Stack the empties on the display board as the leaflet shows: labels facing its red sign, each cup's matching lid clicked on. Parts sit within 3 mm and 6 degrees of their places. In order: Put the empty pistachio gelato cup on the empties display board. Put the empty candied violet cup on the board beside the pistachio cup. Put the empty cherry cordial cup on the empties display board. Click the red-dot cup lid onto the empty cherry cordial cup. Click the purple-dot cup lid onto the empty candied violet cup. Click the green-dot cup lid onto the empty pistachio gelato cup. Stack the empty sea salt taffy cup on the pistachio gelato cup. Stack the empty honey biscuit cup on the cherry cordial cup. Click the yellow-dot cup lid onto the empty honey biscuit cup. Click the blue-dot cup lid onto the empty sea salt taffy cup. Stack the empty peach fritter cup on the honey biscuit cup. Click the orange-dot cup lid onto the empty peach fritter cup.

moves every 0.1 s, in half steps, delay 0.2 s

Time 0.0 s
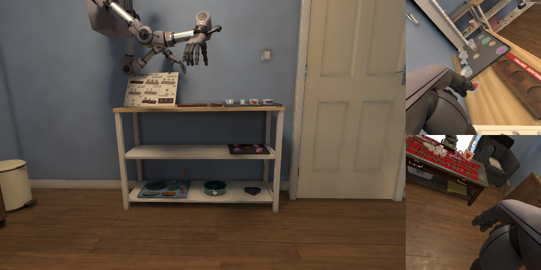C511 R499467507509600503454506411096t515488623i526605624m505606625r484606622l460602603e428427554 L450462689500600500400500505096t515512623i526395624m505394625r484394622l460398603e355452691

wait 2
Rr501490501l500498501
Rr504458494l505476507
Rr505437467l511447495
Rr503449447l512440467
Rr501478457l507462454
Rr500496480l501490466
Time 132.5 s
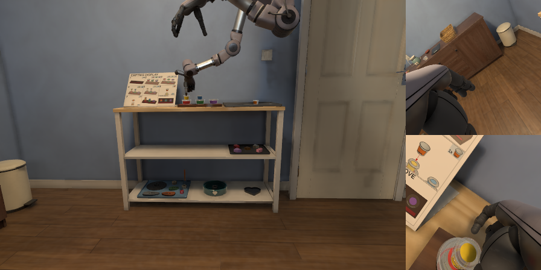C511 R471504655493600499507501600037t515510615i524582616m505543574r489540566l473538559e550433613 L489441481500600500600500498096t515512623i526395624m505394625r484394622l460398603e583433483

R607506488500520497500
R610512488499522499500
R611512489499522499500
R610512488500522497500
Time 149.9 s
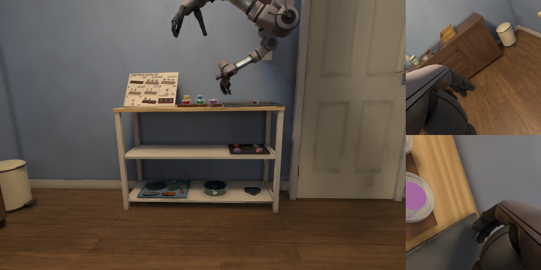C511 R549503660544588517464500593051t515512625i523577625m505579625r489540566l473537559e608425616 L489442481500600500600500498096t515512623i526395624m505394625r484394622l460398603e583432482

R605508505513472477500
R604508506514474478500
R607510506514474478500
R605510505516474479500
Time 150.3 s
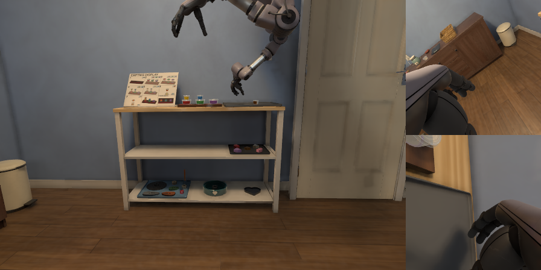C511 R572504662553577534446500584051t515514625i523579626m505579625r489540566l473538560e621417614 L489442481500600500600500498096t515512623i526395624m505394625r484394622l460398603e583433482

R602510505517474481500
R585516503513478485500
R560522502509484490500
R527516503505492494500
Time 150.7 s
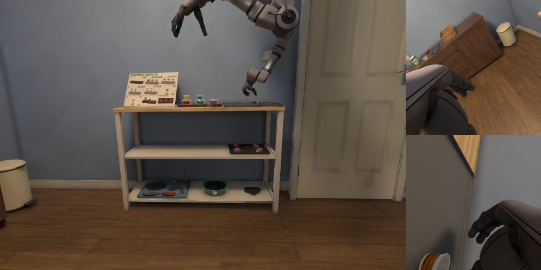C511 R595506663556563554431500572050t515514625i523579626m505579625r489540566l473538560e630409613 L489442481500600500600500498096t515512623i526395624m505394625r484394622l460398603e583433482

hold
hold
hold
R500500500
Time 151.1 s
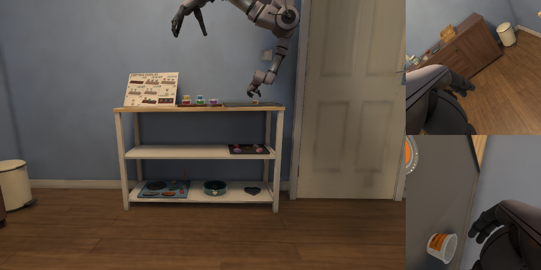C511 R600508664555559559427500568050t515514625i523579626m505579625r489540566l473538560e631408613 L489442481500600500600500498096t515512623i526395624m505394625r484394622l460398603e583433483

hold
R500510500
R500532500
R497546500
R499544499
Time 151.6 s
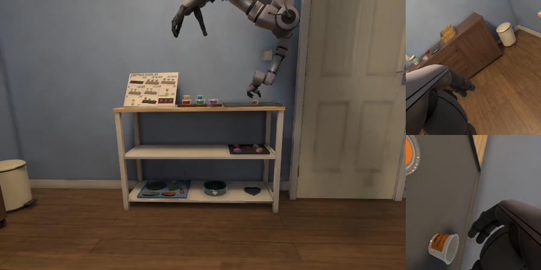C511 R600510664555559559427500568050t515514625i523579626m505579625r489540566l473538560e630409613 L489442481500600500600500498096t515512623i526395624m505394625r484394622l460398603e583433483

R500534500
R500520500
R500510500
hold
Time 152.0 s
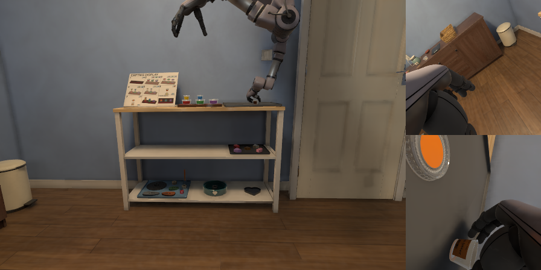C511 R600519664555559559427500568050t515514625i523579626m505579625r489540566l473538560e624415613 L489442481500600500600500498096t515512623i526395624m505394625r484394622l460398603e583433483

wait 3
Rt500502500i500498500m500499500
Rt500505500i500495500m500495500
Rt500505500
Rt500505500i499495500m500495500
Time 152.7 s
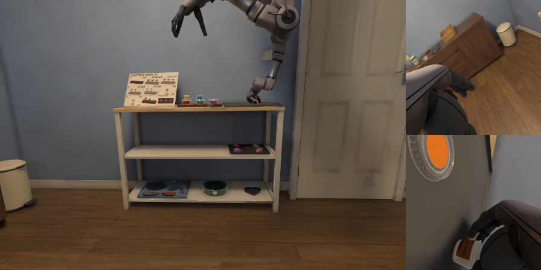C511 R600519664555559559427500568049t515515625i523578626m505579625r489540566l473538560e623416613 L489442481500600500600500498096t515512623i526395624m505394625r484394622l460398603e583433483

Rt500505500i499495500m500495500
Rt500505500i499494500m500495500
Rt500505500i499494500m500495500
Rt500501500i499494500m500495500
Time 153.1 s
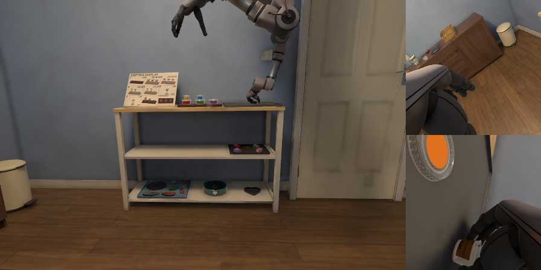C511 R600519664555559559427500568036t515521625i523571626m505572625r489540566l473538560e623416613 L489442481500600500600500498096t515512623i526395624m505394625r484394622l460398603e583433483

Rt500504499i500498499m500499499r500500499l500500499
Rt500506498r500500497l500500497
hold
R500498500t501505499m500499500r500500497l500500497
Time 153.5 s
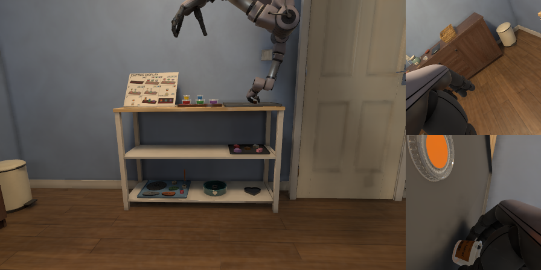C511 R600519664555559559427500568033t515521625i522568626m505569625r489540566l473538559e623416613 L489442481500600500600500498096t515512623i526395624m505394625r484394622l460398603e583433483

R499492501i500497500m500498500r500500497
R493470499500496500500
R483448498500492500500
R456448496500486500500t500504500r500501499l500501499
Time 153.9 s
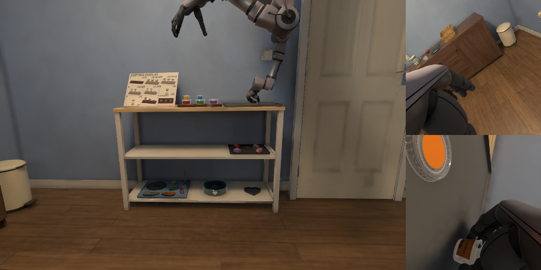C511 R600518664555559559427500568032t515523624i523570626m505570625r489540562l473538556e623415613 L489442481500600500600500498096t515512623i526395624m505394625r484394622l460398603e583433483

R423456493500482500500
R403470492500480500500
R399480491501480501500
R396484491501480501500
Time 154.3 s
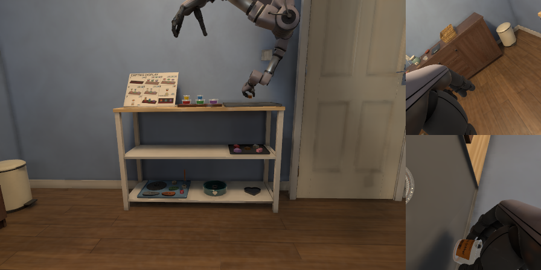C511 R588507663548560564420500560032t515522625i522569626m505570625r488541560l473538555e629410613 L489442481500600500600500498096t515512623i526395624m505394625r484394622l460398603e583433482

R396486491500480500500
R396486491500480500500
R396486491499480501500
R396486491499480501500
